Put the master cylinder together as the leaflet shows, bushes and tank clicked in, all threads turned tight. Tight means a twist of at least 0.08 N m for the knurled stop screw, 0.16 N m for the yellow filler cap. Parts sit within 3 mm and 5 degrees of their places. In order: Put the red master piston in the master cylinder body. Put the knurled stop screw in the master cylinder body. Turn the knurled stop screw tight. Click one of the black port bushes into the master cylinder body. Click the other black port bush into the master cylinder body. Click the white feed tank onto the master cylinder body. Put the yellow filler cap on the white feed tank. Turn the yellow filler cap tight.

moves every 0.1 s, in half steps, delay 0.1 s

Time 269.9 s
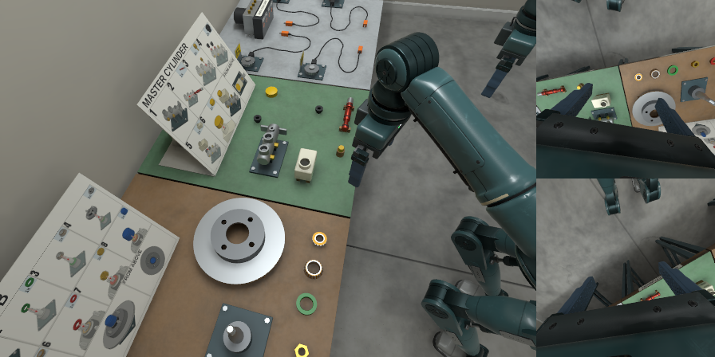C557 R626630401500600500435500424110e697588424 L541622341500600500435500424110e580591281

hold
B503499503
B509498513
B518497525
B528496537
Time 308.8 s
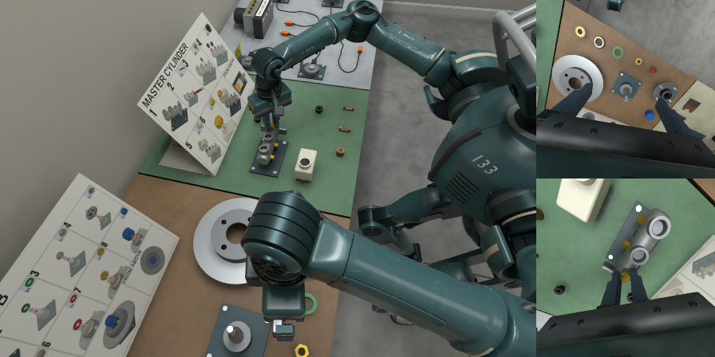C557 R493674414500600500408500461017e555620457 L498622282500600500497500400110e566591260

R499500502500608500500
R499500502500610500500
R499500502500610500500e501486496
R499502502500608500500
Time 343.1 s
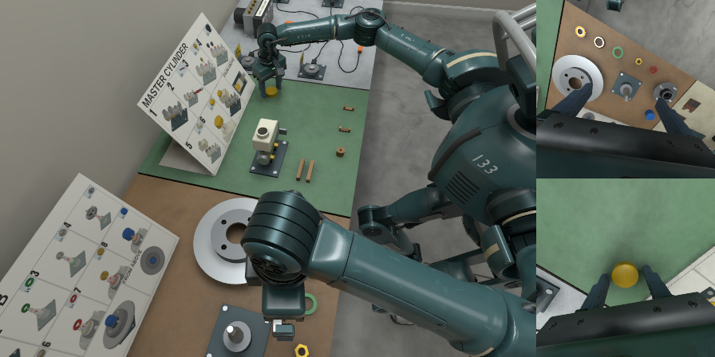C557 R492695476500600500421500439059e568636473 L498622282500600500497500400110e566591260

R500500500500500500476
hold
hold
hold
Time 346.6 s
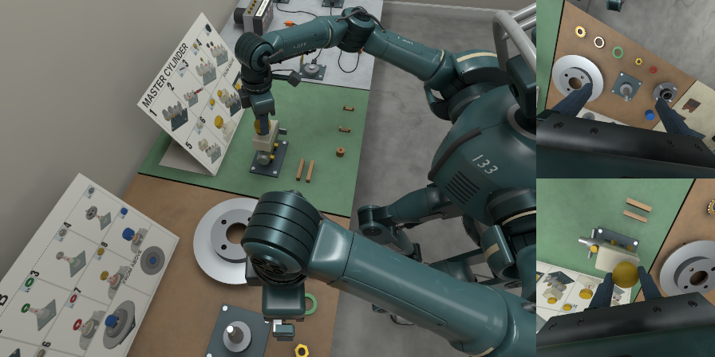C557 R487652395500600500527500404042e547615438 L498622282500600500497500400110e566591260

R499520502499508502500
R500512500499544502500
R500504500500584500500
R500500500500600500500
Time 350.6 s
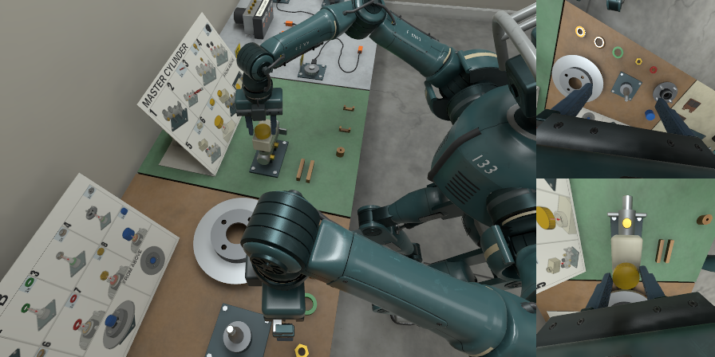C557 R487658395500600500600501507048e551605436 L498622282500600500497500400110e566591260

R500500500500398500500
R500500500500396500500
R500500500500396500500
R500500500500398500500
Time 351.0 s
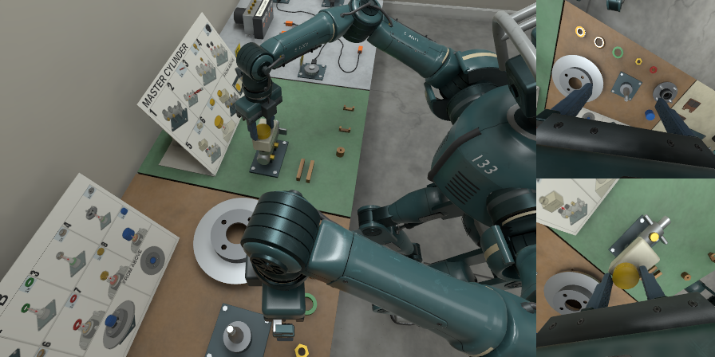C557 R487658395500600500566500575048e550608437 L498622282500600500497500400110e566591260

R500500500500398500500
R500500500500398500500
R500500500500398500500e499504502
R500500500500398500500
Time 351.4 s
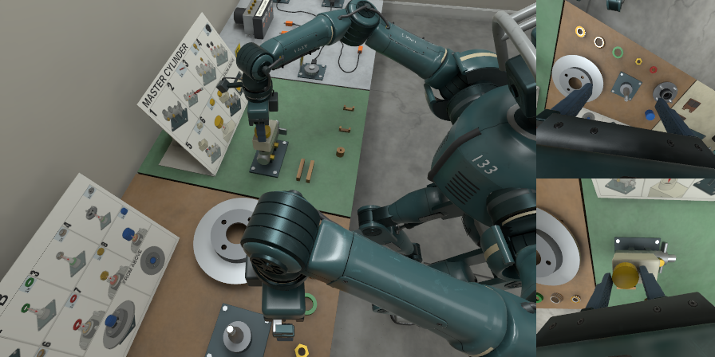C557 R487658395500600499493500600048e549611438 L498622282500600500497500400110e566591260

R500500500502398501500
R500502500500396500500
R500500500500396500500
R500500500500398500500
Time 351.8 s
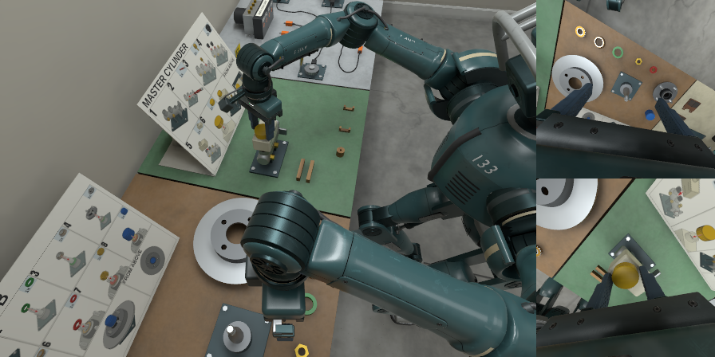C557 R487658395500600500425500566048e548612439 L498622282500600500497500400110e566591260

R500500500500398500500
R500500500500398500500
R500500500500404500500
R500500500500436500500e500498500
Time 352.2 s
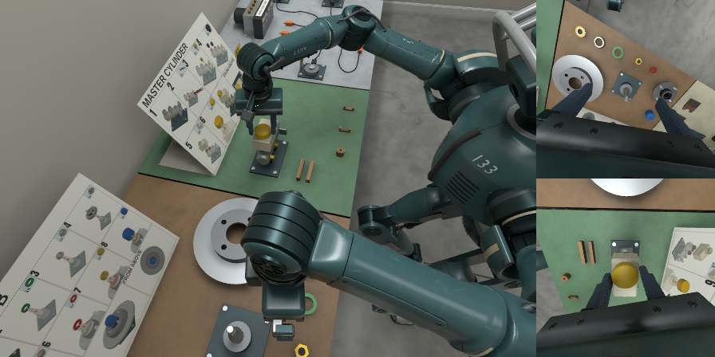C557 R487658395500600500400500494048e548615439 L498622282500600500497500400110e566591260

R500500500500478500487
R500500500500532500500
R498502499500576500500
R498500499500596500500
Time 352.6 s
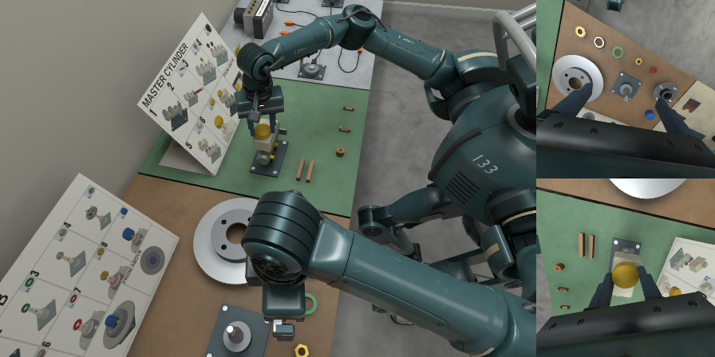C557 R487658395500600500400500494042e548614439 L498622282500600500497500400110e566591260

R498500499500600500500
R498500499500600500500
R498500499500600500504
R498500499499600502500
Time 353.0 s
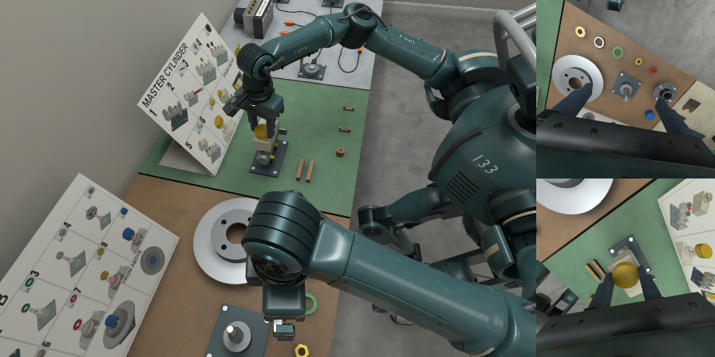C557 R487658395500600500423500564042e548613439 L498622282500600500497500400110e566591260

R498500499499600502500e505486498
R498500499500600500500
R498500499500600500500
R497500501499598502500
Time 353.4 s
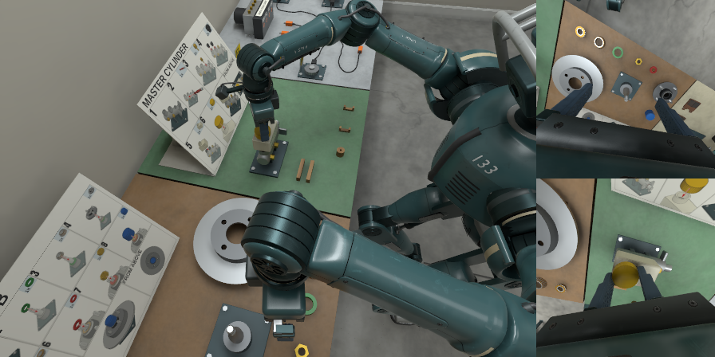C557 R488658395500600500488500599042e549611438 L498622282500600500497500400110e566591260

R497500501499600502500
R497500501500600500500
R497500501500600500500e505484493
R497500501499600502500
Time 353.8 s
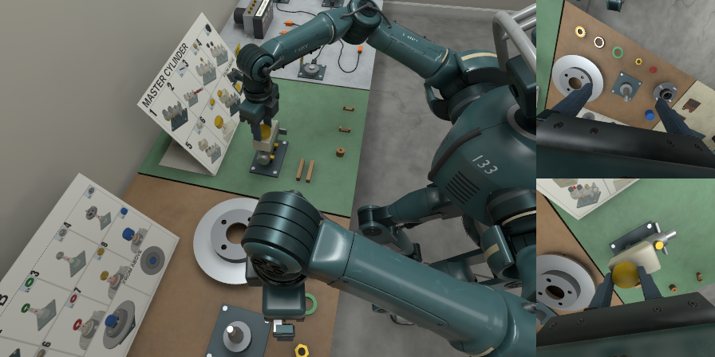C557 R487658395500600500559500580042e549609438 L498622282500600500497500400110e566591260

R497500501499600502500
R497500501500600500500
R497500501500598500500
R499500502499600502500
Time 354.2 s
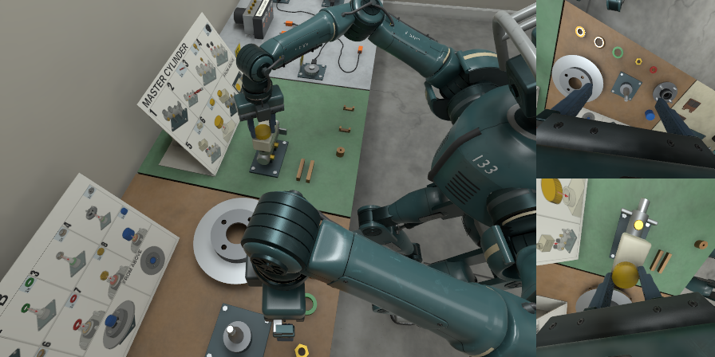C557 R487658395500600500598500518042e550606436 L498622282500600500497500400110e566591260

R499500502499598502500
R499500502500590500500
R499500502502578501500
R499500502502548501500
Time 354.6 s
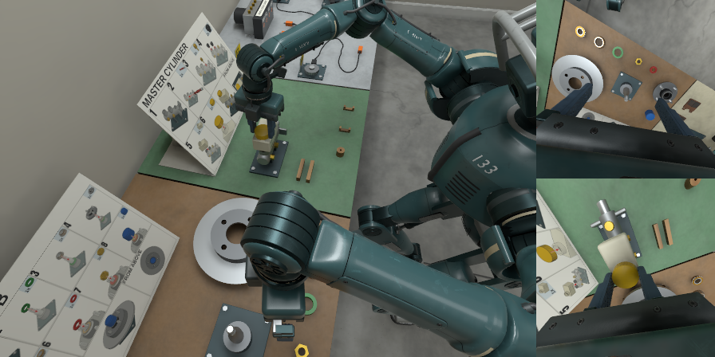C557 R487658395500600499587500450042e551604436 L498622282500600500497500400110e566591260

hold
R499500502500506500500
hold
R500500500500504500510
hold
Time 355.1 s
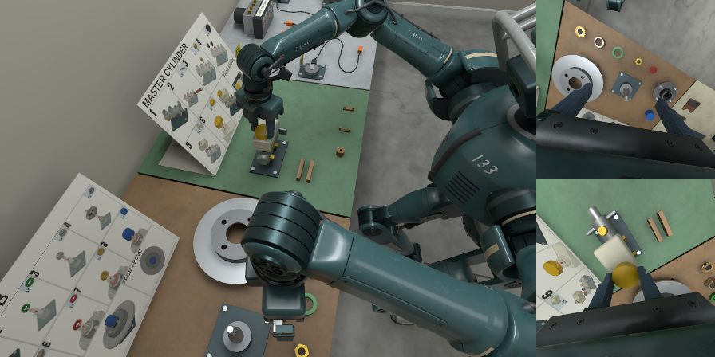C557 R487658395500600500579500439042e551603435 L498622282500600500497500400110e566591260

hold
R500500500
R500496500
R500480500500498500500
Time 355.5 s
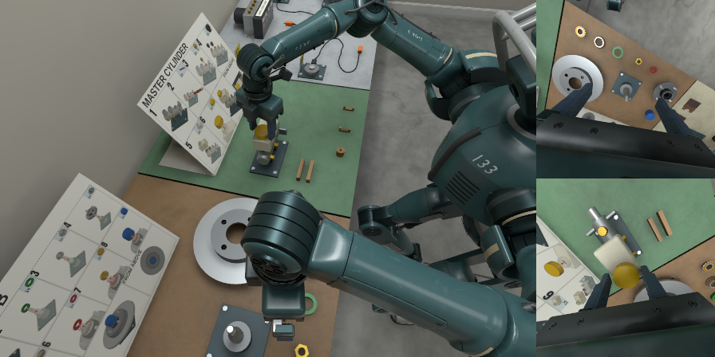C557 R487658395500600500579500438052e551603435 L498622282500600500497500400110e566591260

R506458500500494500528
R531442503500484500500
R559434507500472500500e543456533
R586444511500466500500
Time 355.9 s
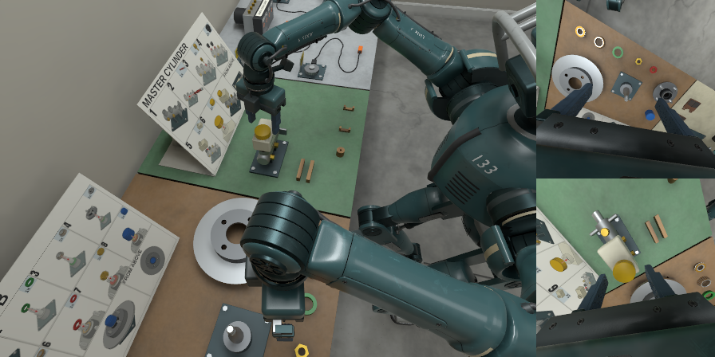C557 R490650395500600500582500443070e554600436 L498622282500600500497500400110e566591260

R596458513500464500500
R579474511500472500500
R555486508500482500500
R528496504501490498500
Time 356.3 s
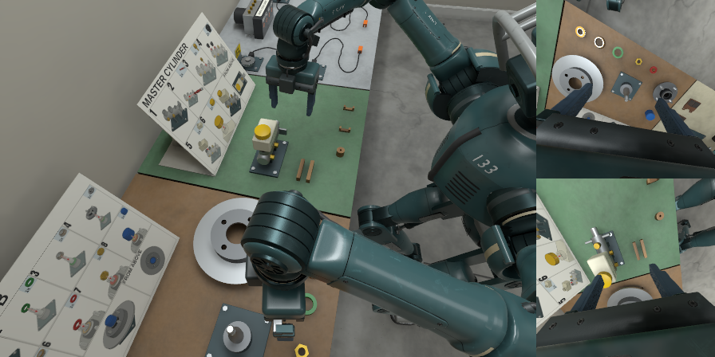C557 R508640398499600500594501465080e565593448 L498622282500600500497500400110e566591260

R508500501501496498500
hold
hold
hold
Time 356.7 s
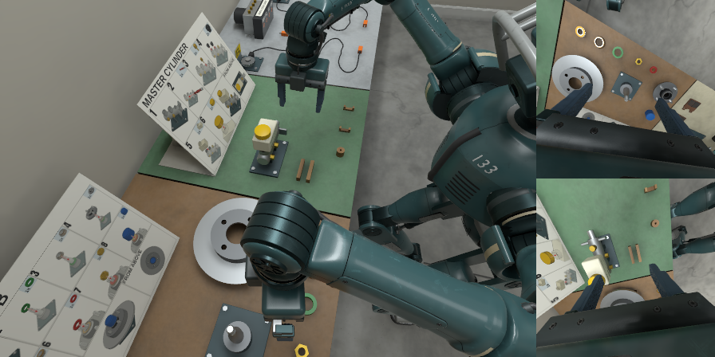C557 R512640398499600500595500469080e567592450 L498622282500600500497500400110e566591260

hold
hold
hold
hold
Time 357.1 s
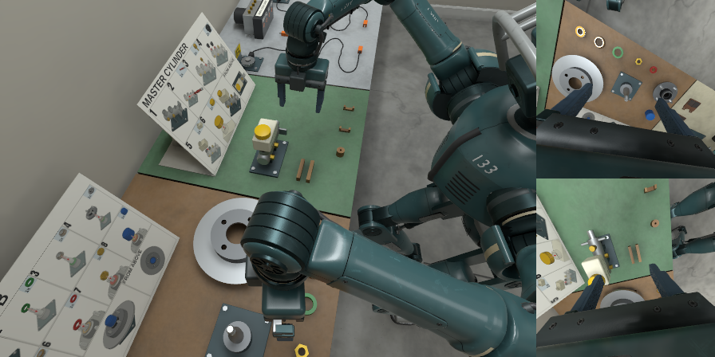C557 R512640398500600500595500469080e567592450 L498622282500600500497500400110e566591260

hold
hold
hold
hold
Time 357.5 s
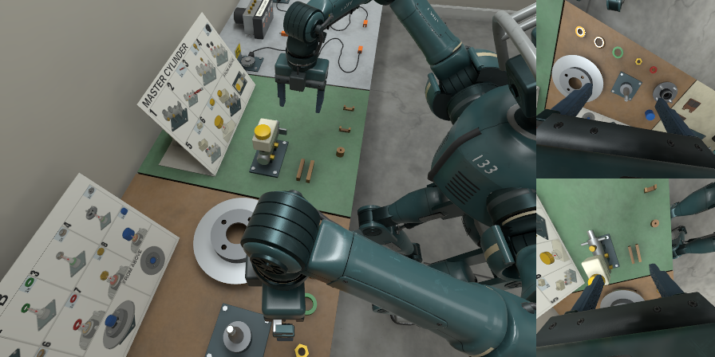C557 R512640398500600500595500469080e567592450 L498622282500600500497500400110e566591260

done
